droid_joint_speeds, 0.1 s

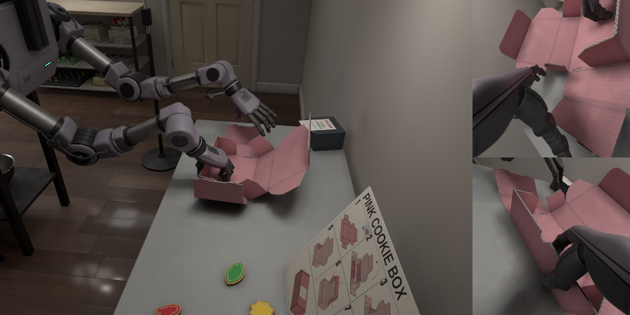R joints 34 -12 82 6 -85 -19, 633 -121 817, -6 7 -100, 90 43 -3, 48, tips 15 16 124, 23 76 125, 5 82 123, -13 75 122, -34 75 109. L joints 49 -11 60 7 -68 -49, 744 127 863, 29 18 -94, -66 75 -6, 96, tips 15 37 107, 29 -132 104, 5 -133 105, -19 -133 102, -45 -125 81. Torso joints 438. Base. Camera 759 -1032 1506, -5 83 -56, 100 7 2

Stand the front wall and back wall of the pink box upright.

[0.00, 0.00, 0.00, 0.00, 0.00, 0.00, 0.50, 0.000, 0.000, 0.000, 0.000, 0.000, 0.000, 0.000, 0.000, 0.000, 0.000, 0.000, 0.000, 0.000, 0.000, 0.000, 0.14, 0.02, -0.19, 0.07, -0.05, 0.63, 0.00, 0.000, 0.000, 0.000, 0.000, 0.000, 0.000, 0.000, 0.000, 0.000, 0.000, 0.000, 0.000, 0.000, 0.000, 0.000, 0.000, 0.000, 0.000, 0.00]
